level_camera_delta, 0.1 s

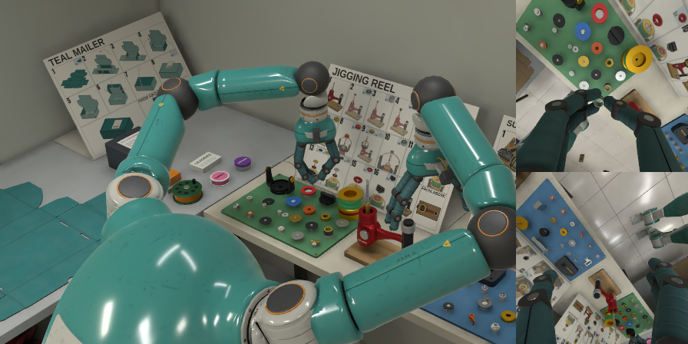R 246 899 1307, 0 100 1, -97 0 -24, 126, tips 0 -75 146, 12 74 147, -12 74 147. L 54 1001 1628, 0 100 0, 100 0 3, 3, tips 0 10 145, 12 -9 146, -12 -11 146. Base. Camera 1153, -4 52 85, 100 8 0

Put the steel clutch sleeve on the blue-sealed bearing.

R500500500500500500500 L535475468500500500497t500495498i500502499m500506498 B500500500
